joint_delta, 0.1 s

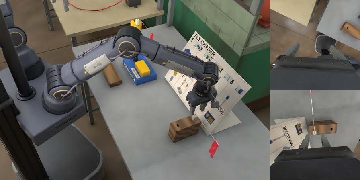R joints 30 41 -32 56 11 72 56, 434 -621 162, 2 5 -100, -94 34 0, 40. L joints -6 4 -6 104 -21 73 7, 381 279 293, 0 0 -100, 0 -100 0, 110. Torso joints 497. Base. Camera -291 -984 1109, 48 49 -73, 72 -69 1

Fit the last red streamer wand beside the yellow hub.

R502511503514504475499500 B500500500
